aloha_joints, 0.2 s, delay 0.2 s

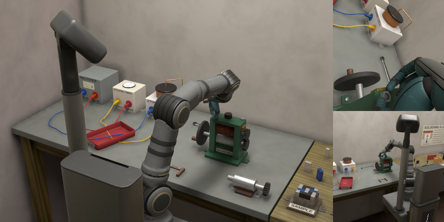R joints 23 12 16 88 29 59 -60, 519 16 162, 0 0 -100, 74 67 0, 8, tips 18 24 91, 15 52 92, 6 37 59. Torso joints 456. Base. Camera -874 -621 961, 76 46 -45, 51 -86 -1
[0.409, 0.205, 0.284, 1.539, 0.499, 1.025, -1.055, 0.10, 0.018, 0.024, 0.091, 0.015, 0.052, 0.092, 0.006, 0.037, 0.059, 0.456, 0.000, 0.000, 0.000]

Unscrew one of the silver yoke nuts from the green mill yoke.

[0.453, 0.235, 0.325, 1.506, 0.482, 1.030, -1.054, 0.06, 0.015, 0.027, 0.090, 0.015, 0.051, 0.092, 0.006, 0.037, 0.060, 0.456, 0.000, 0.000, 0.000]
